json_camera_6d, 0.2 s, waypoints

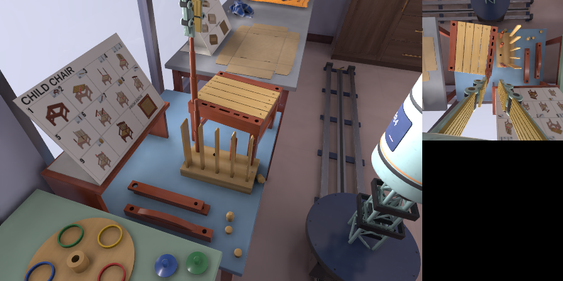R -55 -351 801, -1 71 70, -47 61 -63, 33. Base. Camera 819, 0 -72 -70
{"arm": {"position": [-0.055, -0.351, 0.801], "rotation": [0.883, 0.337, -0.328, -0.470, 0.614, -0.634], "gripper": 0.033}, "base": [0.000, 0.000, 0.000]}

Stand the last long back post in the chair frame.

{"arm": {"position": [-0.049, -0.304, 0.801], "rotation": [0.887, 0.326, -0.327, -0.462, 0.618, -0.636], "gripper": 0.036}, "base": [0.000, 0.000, 0.000]}
